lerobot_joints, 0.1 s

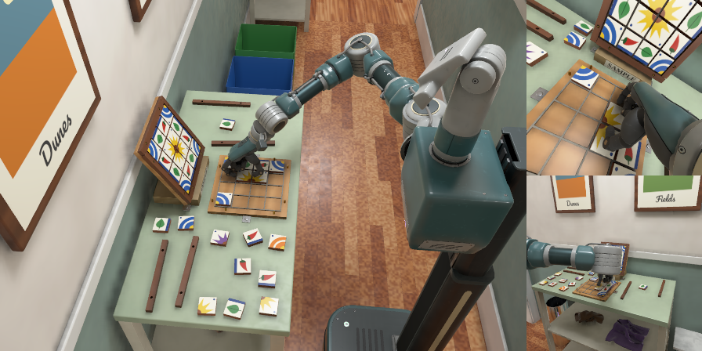R joints 78 72 -99 108 64 -44 52, 510 -259 21, -14 19 -97, 99 0 -14, 32, tips 16 14 108, 16 79 108, 7 43 73, -10 41 62, -21 39 56. Torso joints 707. Base. Camera 357 698 1105, 7 -67 -74, -100 -9 0
{"j1.pos": 77.6, "j2.pos": 71.6, "j3.pos": -98.7, "j4.pos": 108.4, "j5.pos": 63.6, "j6.pos": -44.4, "j7.pos": 51.9, "grip.pos": 34, "thumb_x.pos": 15.7, "thumb_y.pos": 14.1, "thumb_z.pos": 108.1, "index_x.pos": 15.6, "index_y.pos": 79.3, "index_z.pos": 108.4, "middle_x.pos": 6.7, "middle_y.pos": 43.3, "middle_z.pos": 72.6, "ring_x.pos": -9.9, "ring_y.pos": 41.5, "ring_z.pos": 62.3, "little_x.pos": -21.5, "little_y.pos": 38.9, "little_z.pos": 55.7, "t1.pos": 706.5, "forward.pos": 0.0, "left.pos": 0.0, "turn_left.pos": 0.0}

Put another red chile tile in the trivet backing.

{"j1.pos": 79.3, "j2.pos": 72.0, "j3.pos": -98.4, "j4.pos": 110.5, "j5.pos": 63.7, "j6.pos": -46.3, "j7.pos": 53.1, "grip.pos": 33, "thumb_x.pos": 15.3, "thumb_y.pos": 14.0, "thumb_z.pos": 107.8, "index_x.pos": 15.9, "index_y.pos": 78.8, "index_z.pos": 108.3, "middle_x.pos": 6.6, "middle_y.pos": 43.3, "middle_z.pos": 73.0, "ring_x.pos": -9.9, "ring_y.pos": 41.5, "ring_z.pos": 64.4, "little_x.pos": -21.5, "little_y.pos": 38.7, "little_z.pos": 59.4, "t1.pos": 707.2, "forward.pos": -0.1, "left.pos": 0.0, "turn_left.pos": 0.0}
